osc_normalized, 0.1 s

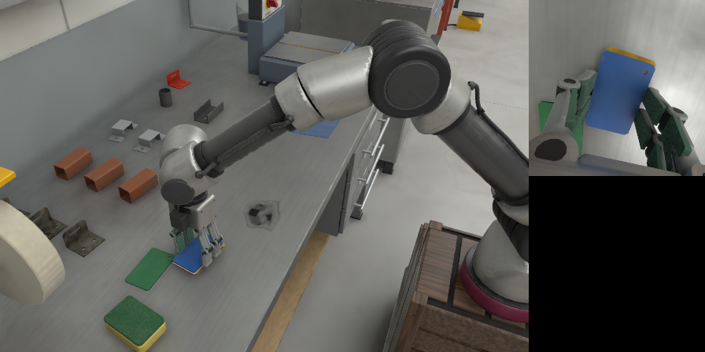R 470 -689 25, -1 0 -100, 14 99 0, 59. Camera 1006 -299 730, -72 -32 -62, -41 91 1

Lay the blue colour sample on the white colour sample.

[0.000, 0.000, 0.000, 0.000, 0.000, 0.000, -0.30]
